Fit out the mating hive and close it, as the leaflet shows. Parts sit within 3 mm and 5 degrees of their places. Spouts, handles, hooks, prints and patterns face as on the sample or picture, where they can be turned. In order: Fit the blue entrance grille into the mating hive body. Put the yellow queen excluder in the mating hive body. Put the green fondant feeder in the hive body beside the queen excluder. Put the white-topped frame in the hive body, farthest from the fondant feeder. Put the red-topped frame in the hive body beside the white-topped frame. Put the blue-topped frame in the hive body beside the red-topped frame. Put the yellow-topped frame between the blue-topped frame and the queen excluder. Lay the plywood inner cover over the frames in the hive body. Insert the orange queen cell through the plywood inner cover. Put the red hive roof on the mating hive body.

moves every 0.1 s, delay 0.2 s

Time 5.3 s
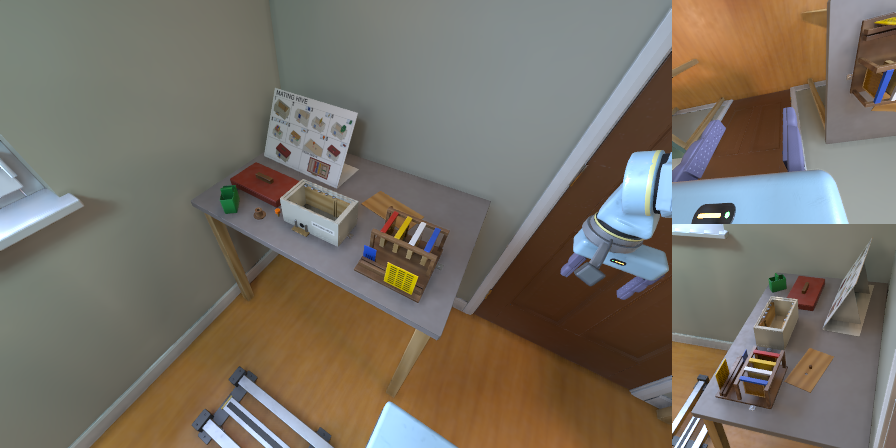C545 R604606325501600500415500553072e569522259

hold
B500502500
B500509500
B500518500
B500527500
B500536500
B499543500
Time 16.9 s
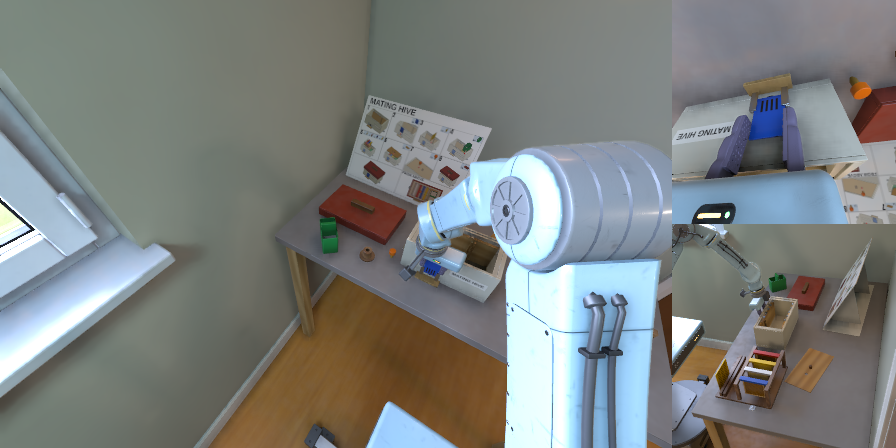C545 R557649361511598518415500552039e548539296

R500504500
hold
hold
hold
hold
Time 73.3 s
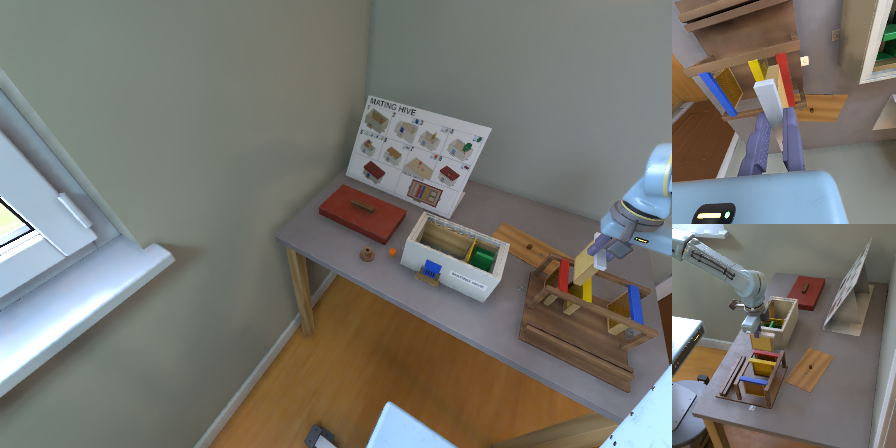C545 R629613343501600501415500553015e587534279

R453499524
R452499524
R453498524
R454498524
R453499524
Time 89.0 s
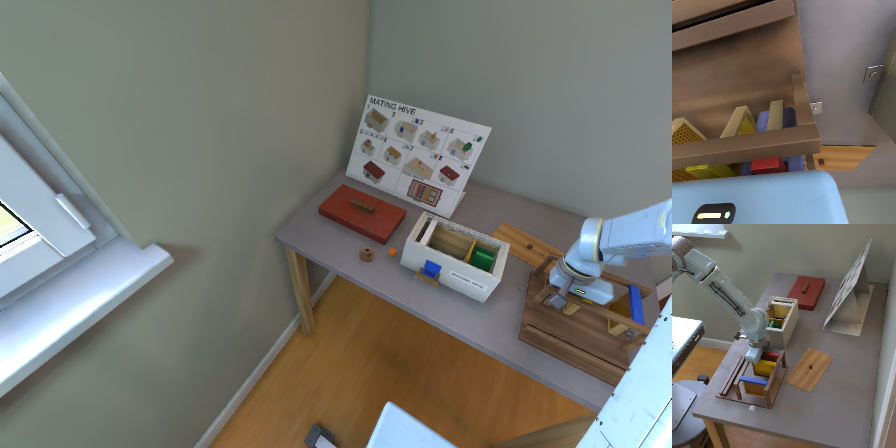C546 R627652339500600499415500553013e594544289

hold
hold
hold
hold
hold
R501477501
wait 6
R498501499
hold
hold
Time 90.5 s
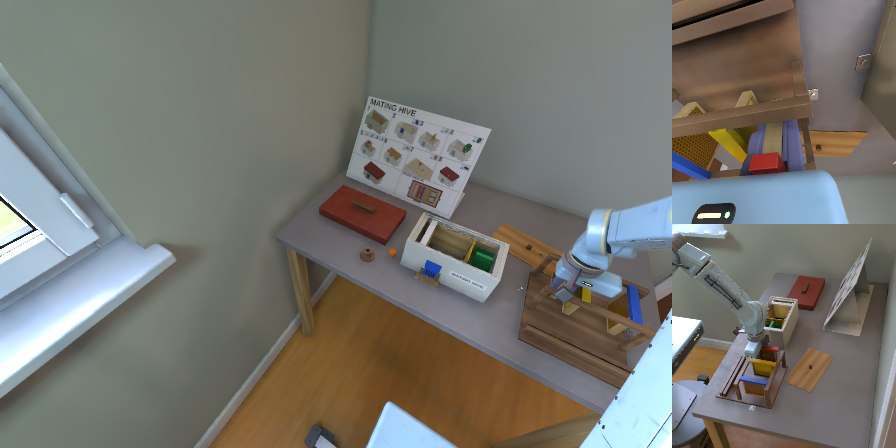C545 R628645341502600501415501553013e593542288

hold
hold
hold
hold
hold
hold
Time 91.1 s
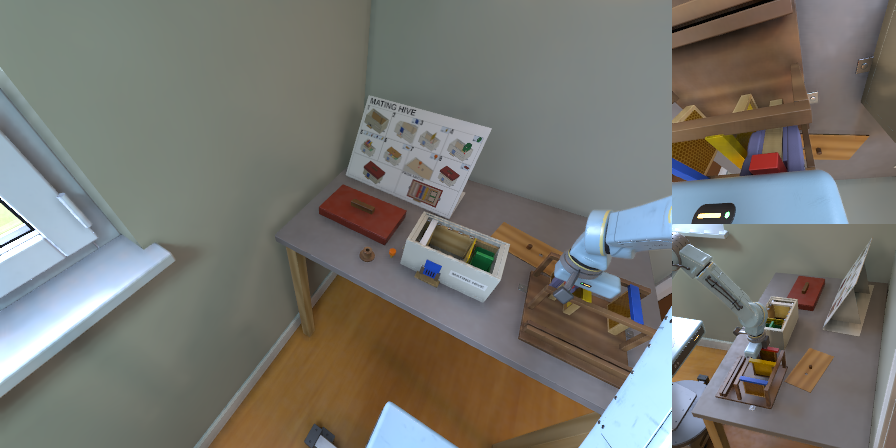C545 R627646340502600500415501553013e593542288

R500504501
R501509501
R501510502501500501500
R500508501
R500506500
R500504500
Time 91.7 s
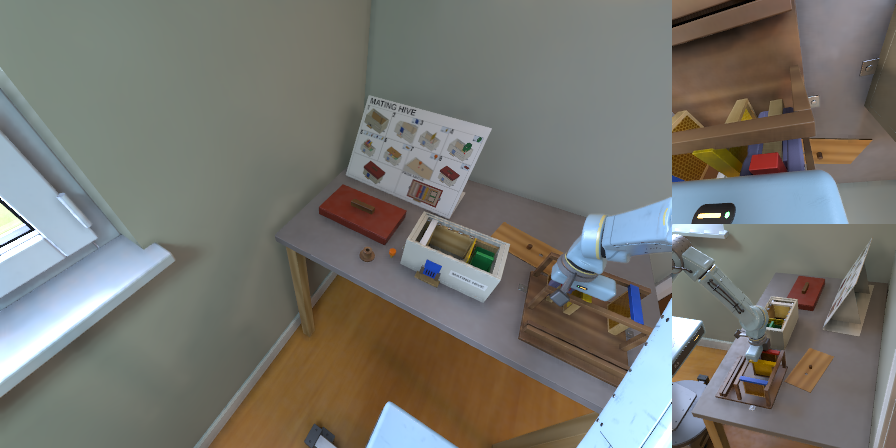C545 R627650341501600501415500553013e594543289

hold
R500501500500500500511
hold
hold
hold
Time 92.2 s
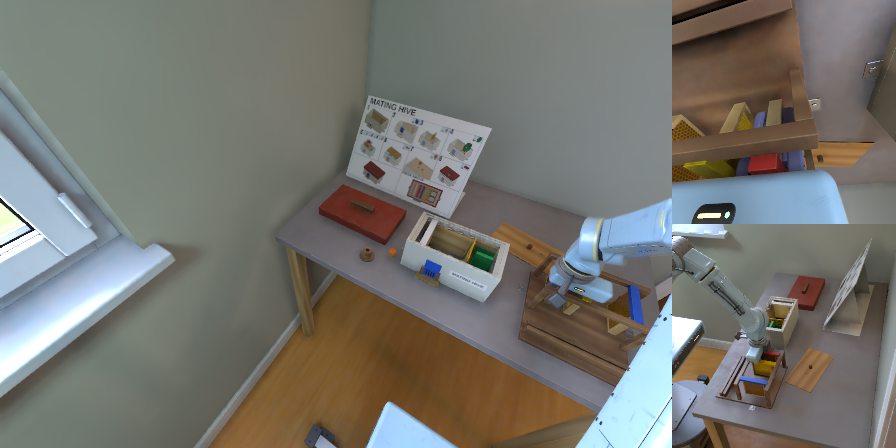C545 R627651341501600501415500553022e595544290

hold
R499500501
R498499502
R498495503
R500489504
R503481507
R506475510
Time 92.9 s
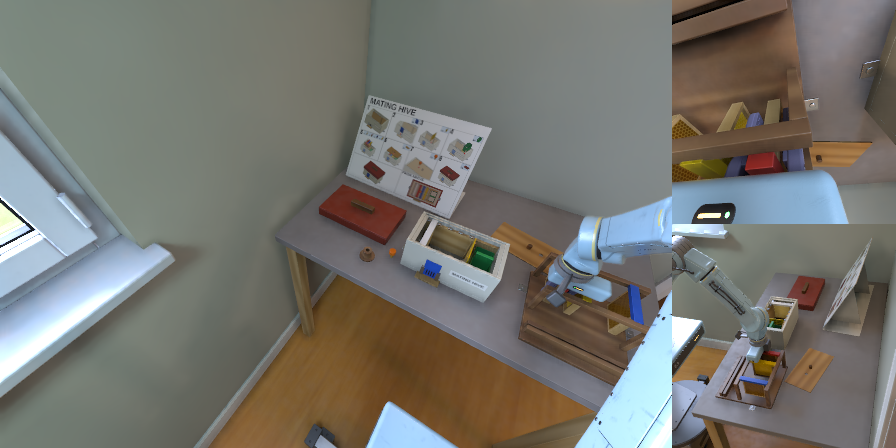C545 R627651341501600501415500553025e594544290

R506477509
R505482506
R504488502499500500500
R503493500
R501497500
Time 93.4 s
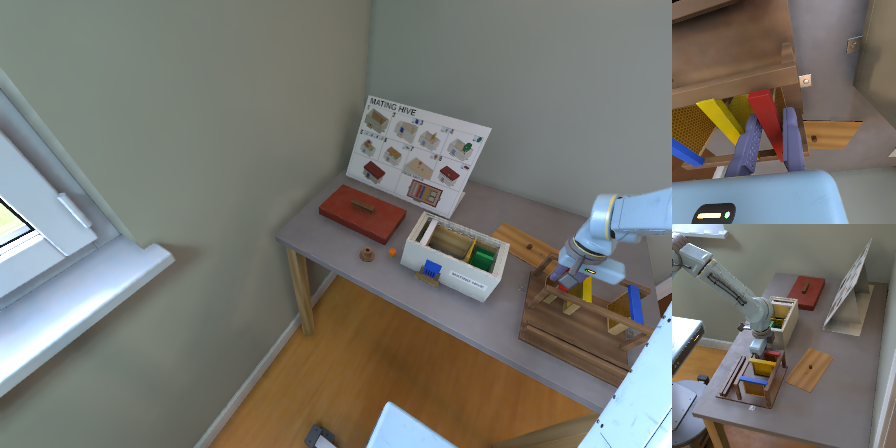C545 R629640345501600501415500553024e593542288

hold
hold
R500500500500500500485
hold
hold
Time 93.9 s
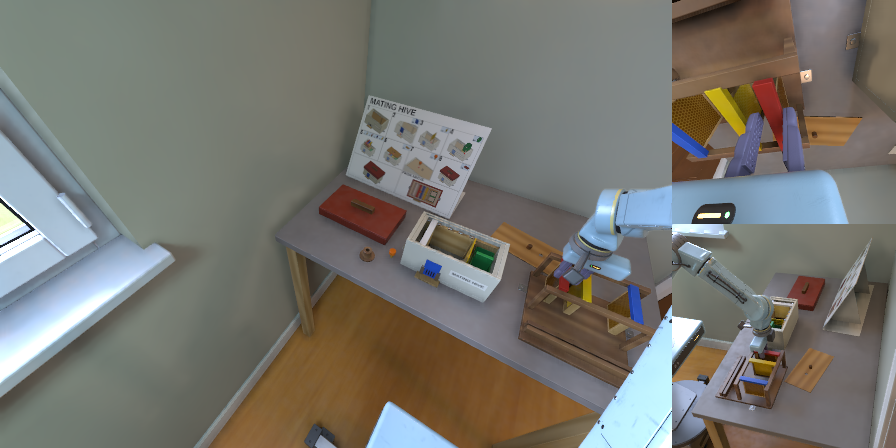C545 R630638345501600500415500553025e592542288

hold
hold
hold
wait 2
R500488500
R499475500
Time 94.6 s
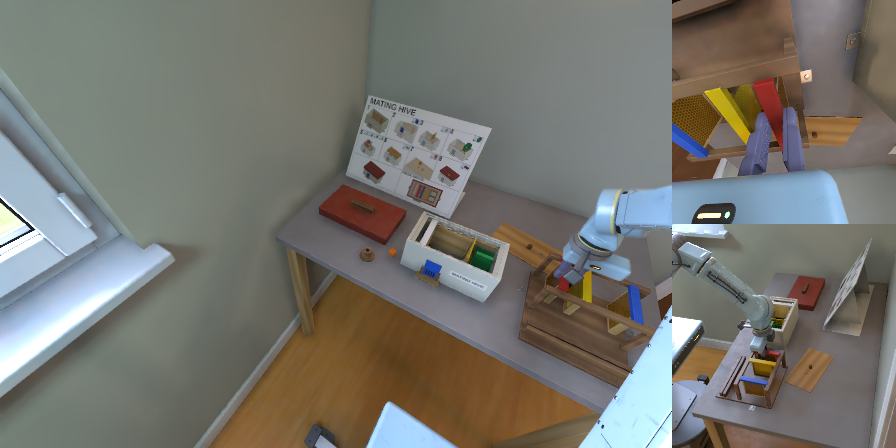C545 R630638345501600500415500553015e592542288

R495461502
R489456506
R476459511
R464467516
R456481521
